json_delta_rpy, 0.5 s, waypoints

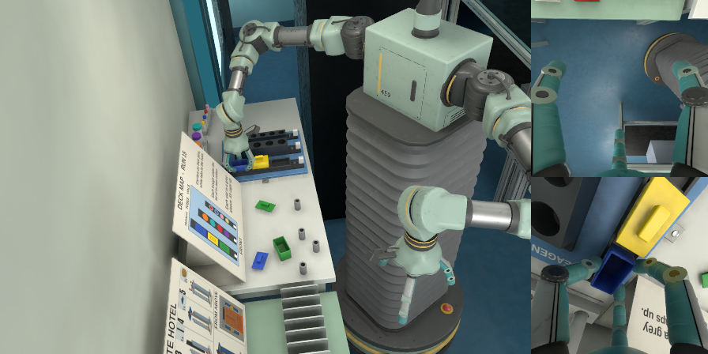R 410 -421 51, -1 -3 -100, 49 87 -3, 41, tips 0 -34 147, 22 13 146, -22 13 145. L 455 382 270, 0 0 -100, 0 -100 0, 142, tips 0 82 147, 71 -41 147, -71 -41 147. Base. Camera 962 723 1136, -36 -64 -67, -81 57 -11

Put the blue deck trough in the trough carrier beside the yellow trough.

{"right": {"position": {"x": -0.4, "y": 0.1, "z": 3.2}, "grip": 0.35, "thumb": {"thumb_x": 0.0, "thumb_y": -4.6, "thumb_z": 0.6}, "index": {"index_x": 4.2, "index_y": 1.9, "index_z": 0.3}, "middle": {"middle_x": -4.2, "middle_y": 2.7, "middle_z": 0.3}}, "left": {"position": {"x": 0.0, "y": 0.1, "z": 0.0}}, "base": {"forward": -0.1, "left": 0.3, "turn_left": 0.0}}
